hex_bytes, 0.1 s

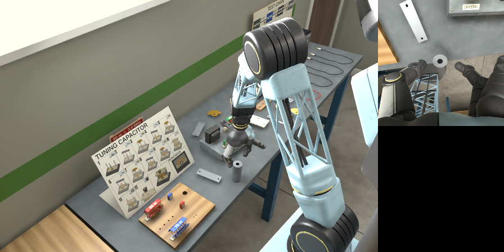R 182 960 974, 2 100 2, 78 -3 62, 67, tips 0 -46 176, 30 124 157, 0 44 178, -30 123 158. Base. Camera 1095, -2 63 78, 100 3 0

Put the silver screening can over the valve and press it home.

80180080D8008008008EB800800800800800800800800800800800800800800800
